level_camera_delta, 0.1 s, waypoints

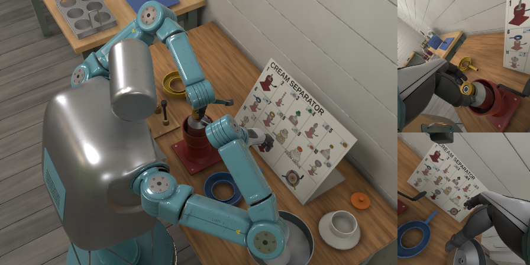R 136 1070 734, 0 100 0, 86 0 51, 96, tips 15 -12 123, 21 106 124, 4 106 125. L -9 1110 932, 0 100 0, 19 0 -98, 43, tips 15 -18 125, 21 -76 125, 4 -76 125. Base. Camera 1333, -1 80 61, 100 1 0

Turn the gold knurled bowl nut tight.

R501499500500500500500t500500500i500500500 L500500499500501500479t500488500i500511500m500512500 B500500500
